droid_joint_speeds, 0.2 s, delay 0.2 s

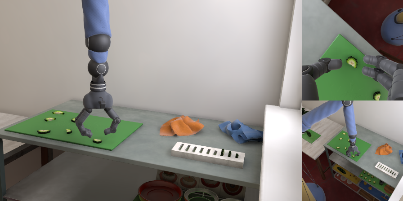R joints 10 122 -98 121 -3 0 9, 36 -782 45, 0 0 -100, 23 97 0, 46, tips 0 -35 158, 15 33 160, -15 33 160. Torso joints 863. Base. Camera -1106 -301 515, 82 -51 -26, -52 -85 5

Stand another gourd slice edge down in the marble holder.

[0.01, 0.00, -0.03, 0.00, 0.04, 0.01, 0.00, 0.70, 0.000, 0.000, 0.000, 0.000, 0.000, 0.000, 0.000, 0.000, 0.000, 0.001, 0.000, 0.000, 0.00]
